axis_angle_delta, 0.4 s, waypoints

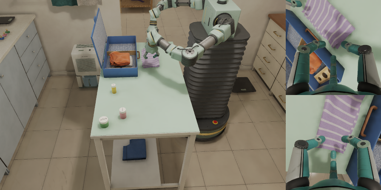R 502 -113 915, 10 37 -92, 98 -21 2, 50, tips 0 -33 147, 28 16 147, -29 17 147. L 533 130 956, 5 -49 -87, -92 31 -23, 48, tips 0 32 147, 27 -16 147, -28 -16 147. Base. Camera 650 1597 1855, -3 -75 -66, -100 5 -1

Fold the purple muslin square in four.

right position: -1.8 -0.8 -1.0; rotation: -0.94 0.29 -0.18 10.5; gripper: 5.0; thumb: 0.0 0.0 0.0; index: 0.0 0.0 0.0; middle: 0.0 0.0 0.0
left position: 0.2 -2.1 0.8; rotation: 0.15 -0.42 -0.89 30.0; gripper: 4.7; thumb: 0.0 0.0 0.0; index: 0.0 0.0 0.0; middle: 0.0 0.0 0.0
base: 0.0 0.0 0.0
